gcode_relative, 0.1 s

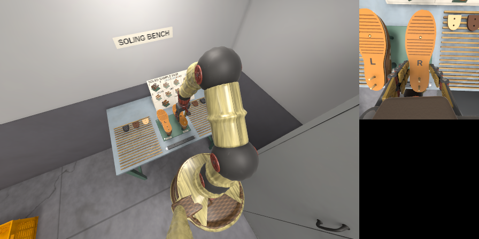R 511 -71 158, 9 2 -100, 6 -100 -1, 57. Base. Camera 39 162 957, 48 -22 -85, -41 -91 0

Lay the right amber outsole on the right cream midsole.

G91 G1 X0.0 Y0.0 Z0.0 A0.0 B0.0 C0.0 S75.3
